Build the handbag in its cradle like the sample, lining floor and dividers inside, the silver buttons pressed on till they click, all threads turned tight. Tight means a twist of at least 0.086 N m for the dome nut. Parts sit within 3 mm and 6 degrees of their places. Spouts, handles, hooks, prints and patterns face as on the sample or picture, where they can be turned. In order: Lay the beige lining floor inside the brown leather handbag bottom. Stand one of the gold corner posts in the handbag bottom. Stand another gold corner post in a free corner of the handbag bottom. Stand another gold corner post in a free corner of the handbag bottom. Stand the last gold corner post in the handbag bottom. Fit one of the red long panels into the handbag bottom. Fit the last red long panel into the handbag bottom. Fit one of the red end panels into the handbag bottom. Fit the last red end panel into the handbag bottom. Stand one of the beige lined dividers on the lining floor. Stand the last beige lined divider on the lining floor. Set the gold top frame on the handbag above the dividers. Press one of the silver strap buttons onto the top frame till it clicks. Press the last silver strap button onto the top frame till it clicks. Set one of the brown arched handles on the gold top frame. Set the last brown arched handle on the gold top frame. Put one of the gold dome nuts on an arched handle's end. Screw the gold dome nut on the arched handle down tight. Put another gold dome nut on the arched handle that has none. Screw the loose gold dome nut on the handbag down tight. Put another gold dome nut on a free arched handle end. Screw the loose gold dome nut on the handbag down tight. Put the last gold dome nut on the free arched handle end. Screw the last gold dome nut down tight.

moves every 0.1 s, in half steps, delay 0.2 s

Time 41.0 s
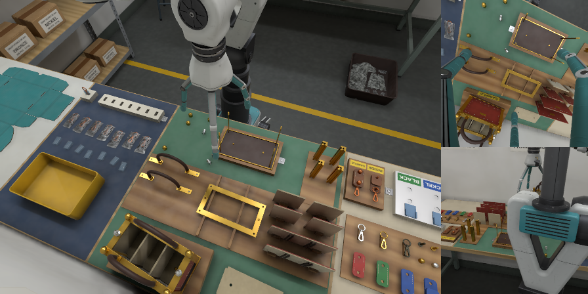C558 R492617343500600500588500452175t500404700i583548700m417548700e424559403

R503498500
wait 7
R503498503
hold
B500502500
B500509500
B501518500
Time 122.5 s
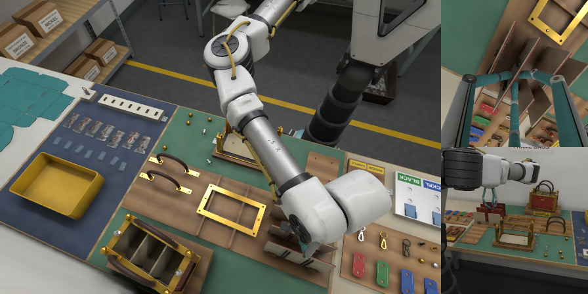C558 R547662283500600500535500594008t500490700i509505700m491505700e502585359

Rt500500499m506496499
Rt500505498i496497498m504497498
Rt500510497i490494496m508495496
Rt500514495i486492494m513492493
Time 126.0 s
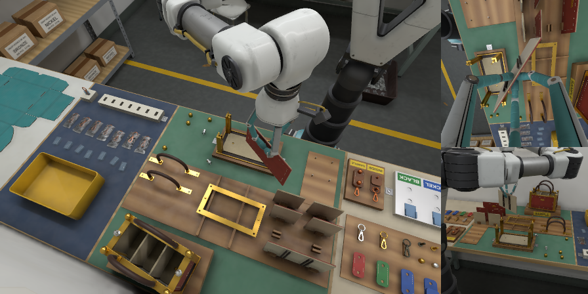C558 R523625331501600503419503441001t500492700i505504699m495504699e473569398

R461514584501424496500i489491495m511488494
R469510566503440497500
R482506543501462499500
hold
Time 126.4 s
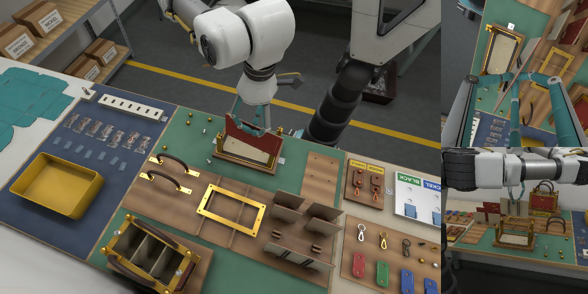C558 R515629346502600503454504411001t500492700i505504699m495504699e469569416

hold
hold
hold
hold
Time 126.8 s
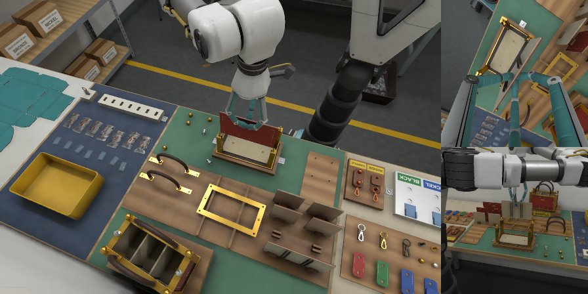C558 R513630350502600504466504406001t500492700i505504699m495504699e468569422

R504502501500500503500
R506506500500500506500
R508510500500498508500
R508510500500498508500
R507510501499498507500t499514495i490491495m511489494
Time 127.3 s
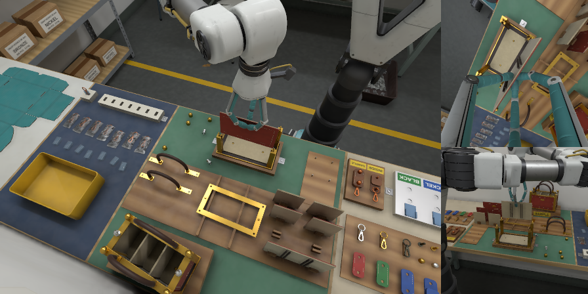C558 R513630350500600504466504406001t500492700i505504699m495504699e468569422

R506510500500500506500
R504512501
R504512501
R506512500
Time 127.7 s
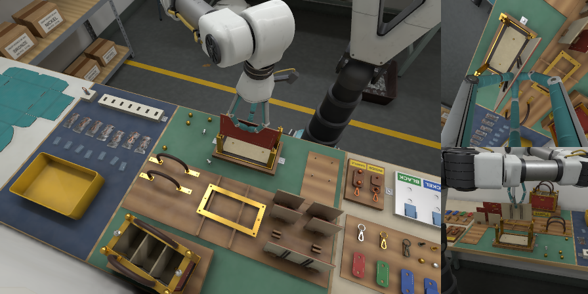C558 R514633349496600504466503406001t500492700i505504699m495504699e468570420

R508510500
R508510500
R506510500
R501510501499500499500
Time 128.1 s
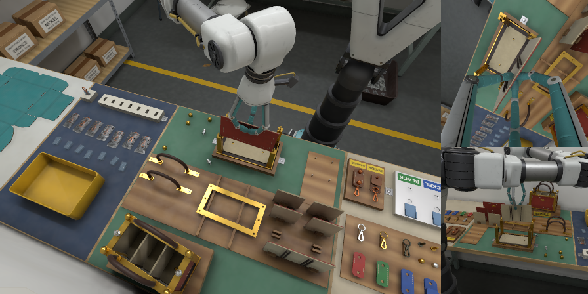C558 R514635349496600505466503406001t500492700i505504699m495504699e469571419

R499510501497500497500
R497510503497500494500
R496510504497500494500
R496508504497500492500
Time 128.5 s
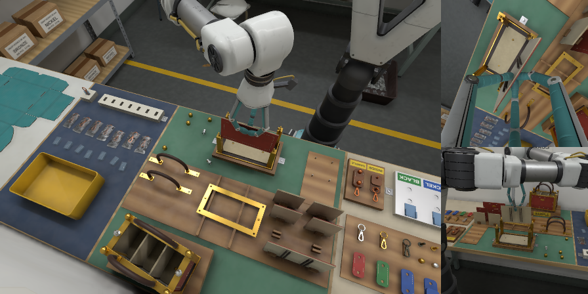C558 R514637349497600504466502406001t500492700i505504699m495504699e468572421

R494508503
R497504503497500494500
hold
hold
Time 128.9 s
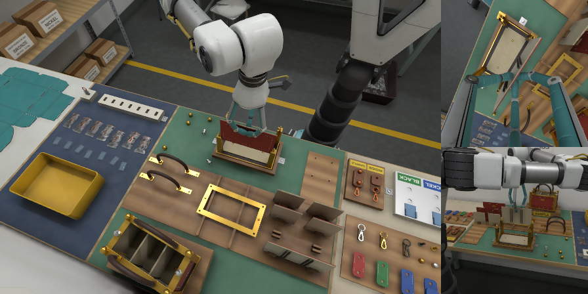C558 R513638350501600502466502406001t500492700i505504699m495504699e468572424

hold
R503516500
R503536500
R503566500t499514495i491491496m510489495
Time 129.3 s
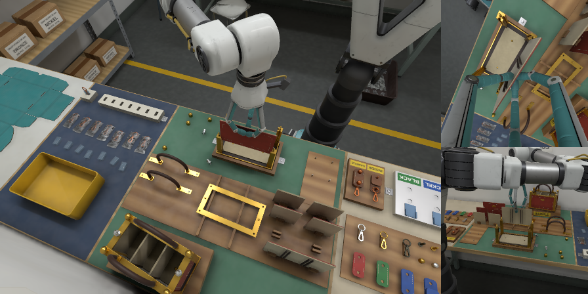C558 R513639350502600501466502406001t500492700i505504699m495504699e468572425

R503582500
R503584500
R503574500
R503556500
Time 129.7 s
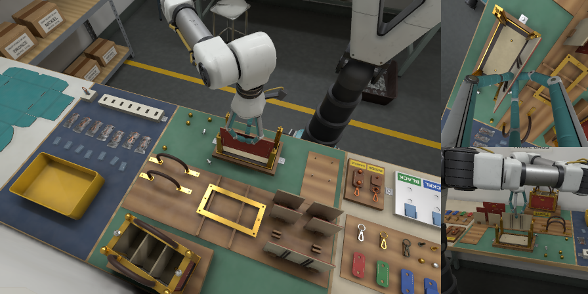C558 R513649350502600502466502406001t500492700i505504699m495504699e469575425

R503538500
R504520501
Rt499511496i493493497m508491496
Rt500504499i498498499m503497499
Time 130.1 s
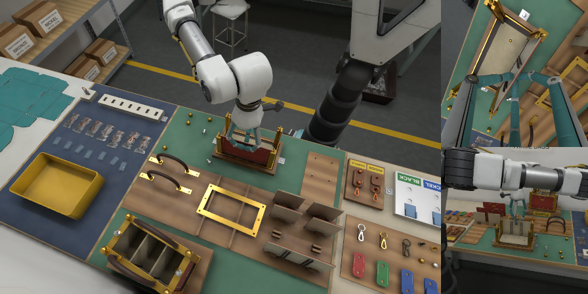C558 R513658349502600502466502406001t500492700i505504699m495504699e469579426

Rt500499500i501500500m499500500
Rt500499500i501500500m499500500
Rt500499500i502501500m498501500
Rt500498500i502501500m498501500
Rt500495500i505502500m494503500
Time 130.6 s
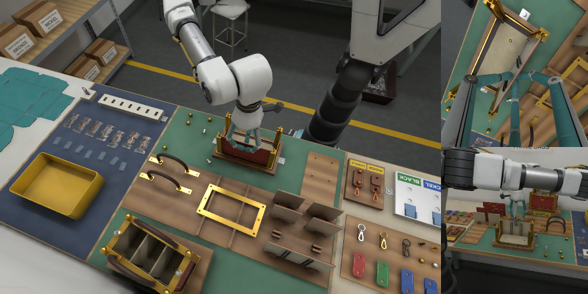C558 R513659350502600501466502406006t500490700i507506700m494505700e469580426

Rt500493500i507503500m492503500
hold
hold
hold
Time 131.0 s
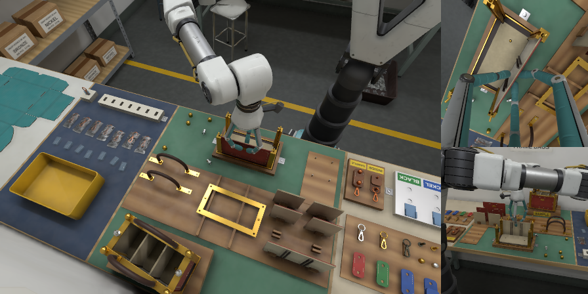C558 R513659350502600501466502406019t500483700i513508700m487508700e469580426

hold
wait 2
R503482500
R503462500501502501500
R507440490501512501500
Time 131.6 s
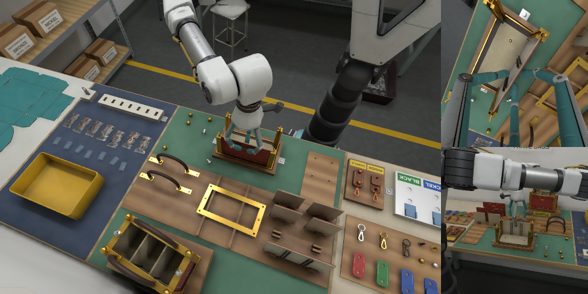C558 R513659350502600501466502406022t500482700i515509700m485509700e469580426

R512428478501522501500e499474475
R522432449500534500500
R532446424500542500500t500499500i502500500m499501500
R541468399500546503500
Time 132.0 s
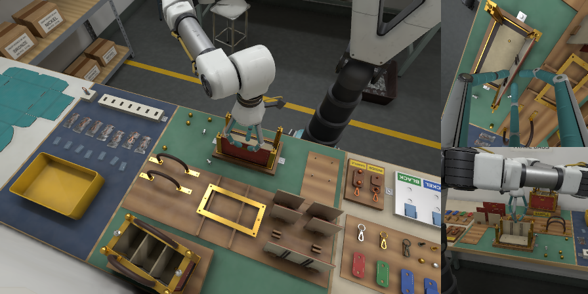C558 R513652348502600502462502408022t500482700i515509700m485509700e469578424

R549486382500548503500
R551498373500548503500
R552504369499548501500
R554506367499546501500
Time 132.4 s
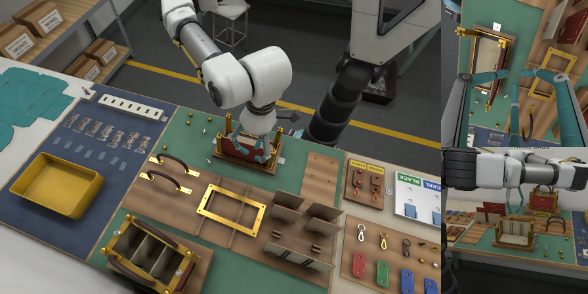C558 R518646334501600502441502419025t500481700i516509700m484510700e471577408

R555508369499546501500
R555508369497546503500
R554508370497546503500
R552506369497546503500
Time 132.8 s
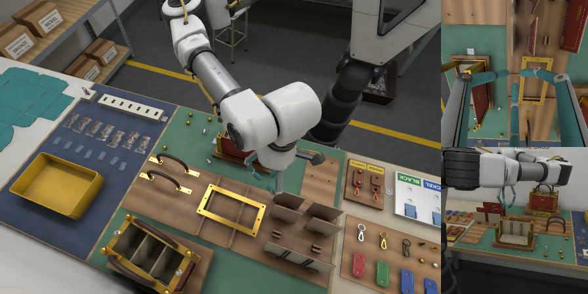C558 R526647313501600502422502437025t500481700i516509700m484510700e479579387

R552506369496546502500
R551506373496544502500
R550506380496542502500
R544504399499536501500
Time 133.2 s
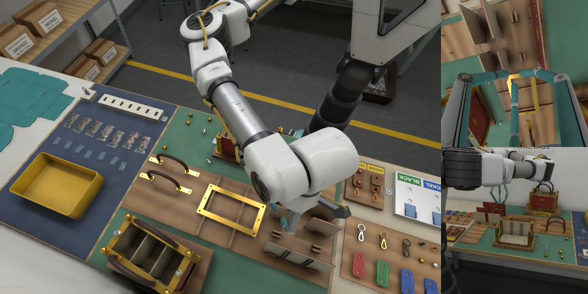C558 R535649289501600502407501462025t500481700i516509700m484510700e495580365

R533502419499528501500
R520502451499518501500
R512500475
R505498494497504500500
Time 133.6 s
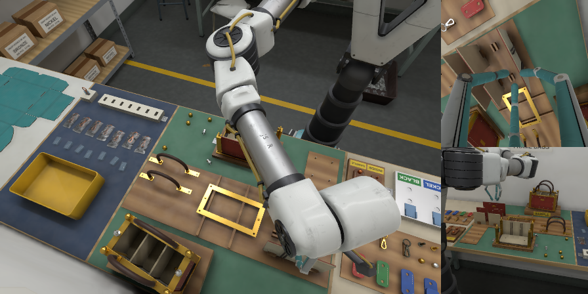C558 R541649274500600501402501479025t500481700i516509700m484510700e505579355

hold
hold
hold
R506512505
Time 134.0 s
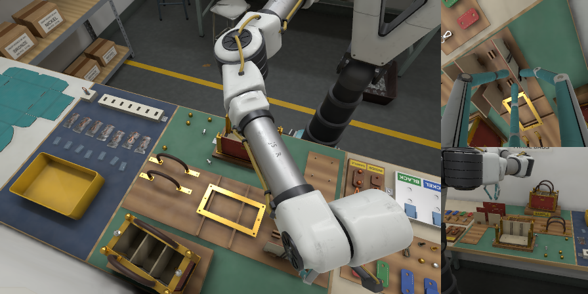C558 R542650271500600500401500484025t500481700i516509700m484510700e508579353

R509526511
R510546512
R507558510
R506558505
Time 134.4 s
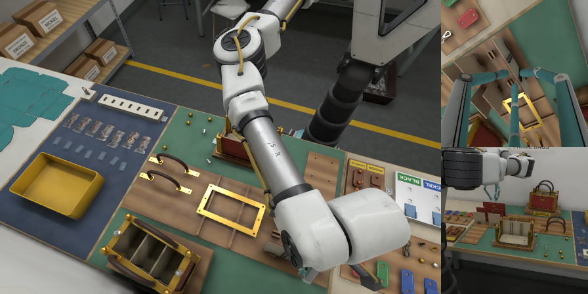C558 R543652272500600500401500484025t500481700i516509700m484510700e507581354

R503548503
R504530501
hold
hold
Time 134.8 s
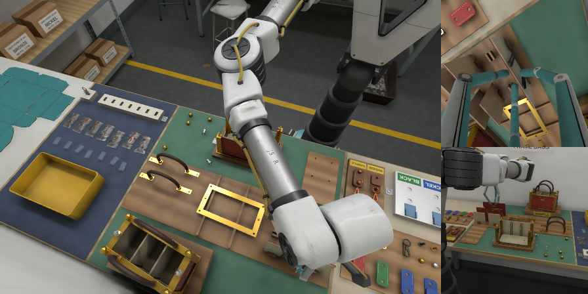C558 R543660273500600500401500484025t500481700i516509700m484510700e508584355

Rt500505500i497499500m503498500
Rt500507500i495497500m505497500
Rt500507500i495497500m505497500
Rt500507500i495497500m505497500
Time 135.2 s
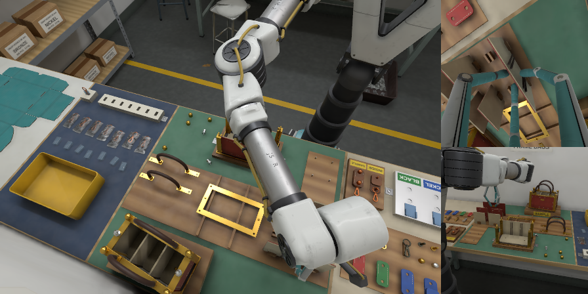C558 R543662273500600500401500484023t500483700i516509700m485509700e508585355

Rt500507500i495497500m505497500
Rt500507500i495497500m505497500
Rt500505499i499500499m505497499
Ri496498498m503498498
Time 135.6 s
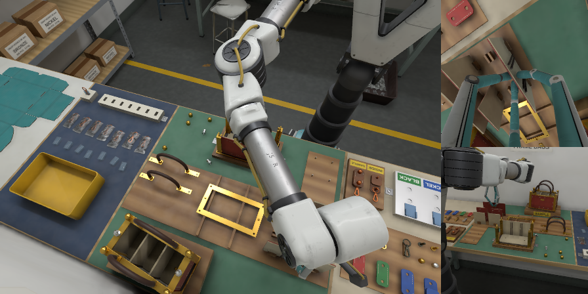C558 R543662273500600500401500484006t500493701i510505700m492505700e508585355

R501498501t500508496i491494496m507496496
Rt500511495i486491494m512493494
Rt500513495i484490493m514492494
hold
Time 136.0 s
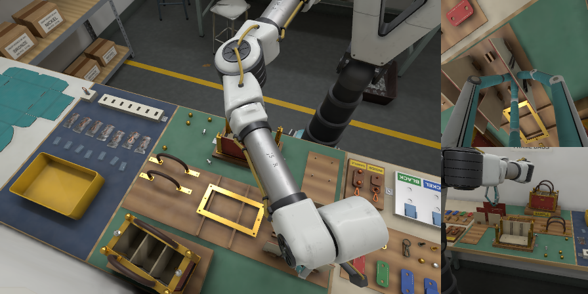C558 R543662273500600500401500484002t500496700i509506700m495504699e508585355

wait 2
R503480500
R502460504
R498434520
R493416543499500501500
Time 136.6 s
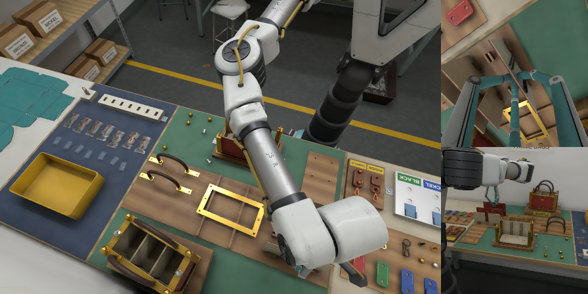C558 R543661273500600500401500484000t500496699i508506700m495504699e508584355

R487404567
R484398586499500501500
R480398599499500501500
R478402607
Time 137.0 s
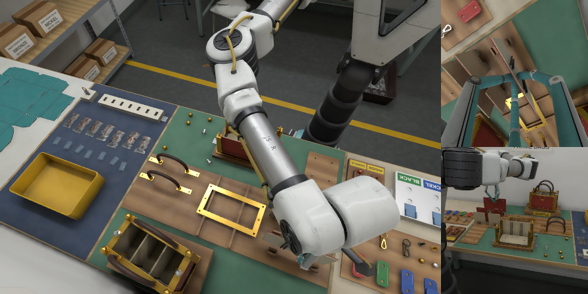C558 R542651277500600499401500484000t500497699i508506700m495504699e502580358

R477410614499500501500
R476420621
R475436629
R473446633500500500500
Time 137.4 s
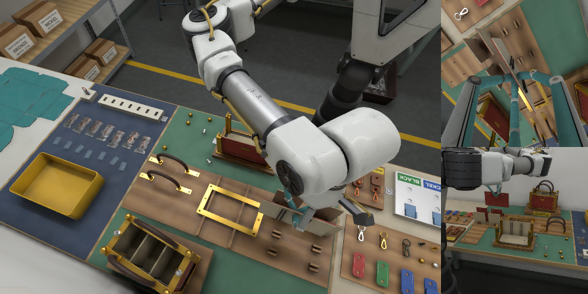C558 R538635293499600498401499484000t500497699i508506700m495504699e490574369

R473458636500500500500
R472466640499500501500
R472470640
R471476641
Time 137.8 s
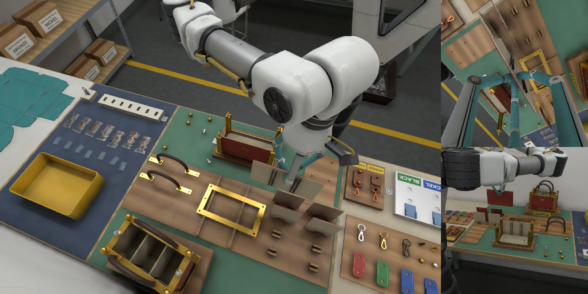C558 R534626314499600496401498483000t500497699i508506700m495504699e480571384

R472484640500500500500
R472494643
R474508641499500501500
R474518638
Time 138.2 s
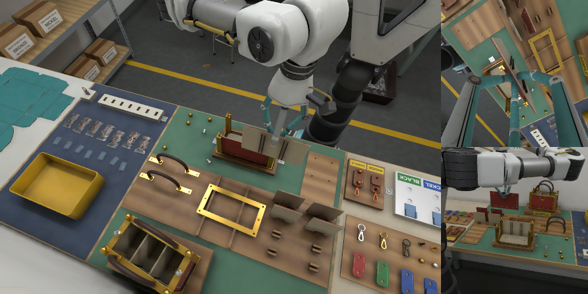C558 R528622339498600495401498483000t500497699i508506700m495504699e470570409

R475528629499500501500
R478532613
R483530590
R490524567
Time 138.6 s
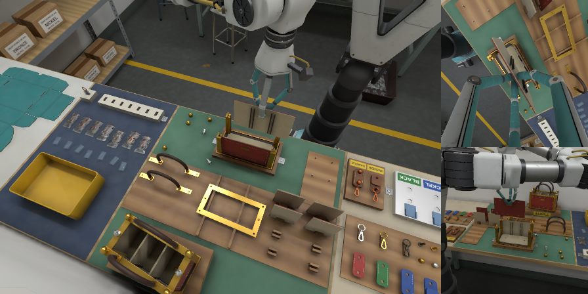C558 R524625358498600493401497484000t500497699i508506700m495504699e468570427

R496514540
hold
hold
hold
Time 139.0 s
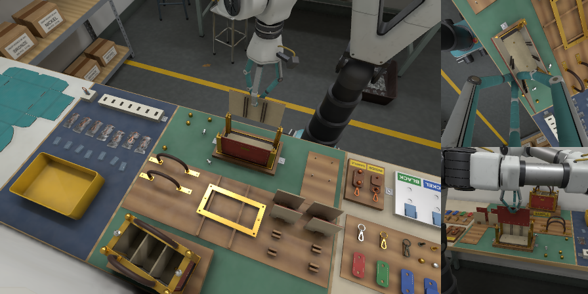C558 R521629371498600493401497483000t500497699i508506700m495504699e469569444

hold
R503500500500498500500
R501504499501496496500
R501508499503496494500
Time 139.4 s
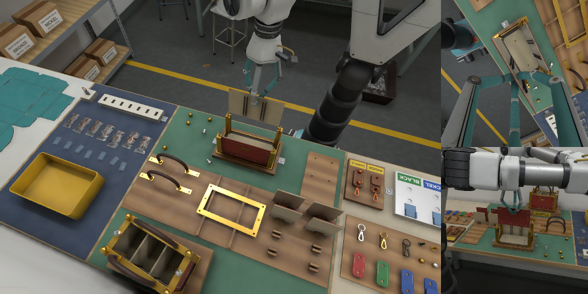C558 R521630372498600494401497483000t500497699i508506700m495504699e469569445

R500510500502496491500
R500510500502496491500
R500510500504496493500
R503512500503496494500
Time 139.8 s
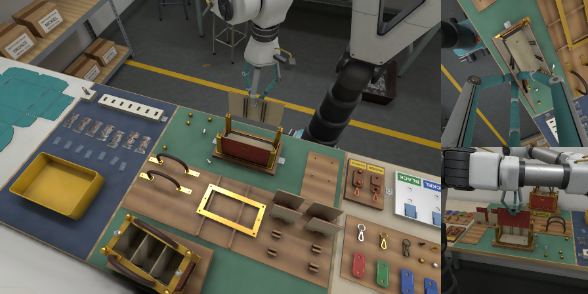C558 R521631371502600495402501481000t500497699i508506700m495504699e469569447

R503512500
R503512500
R500510503
R499510501
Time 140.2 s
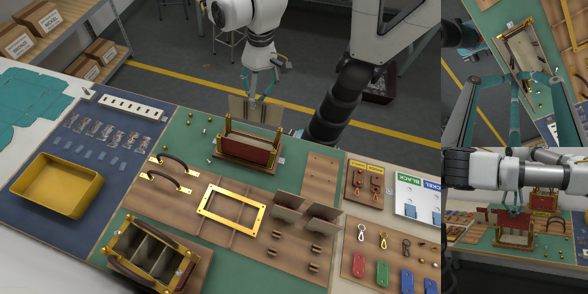C558 R521634371505600496402504479000t500497699i508506700m495504699e469570447

R500510500
R503510500500500503500
R506512500
R508512500502500504500
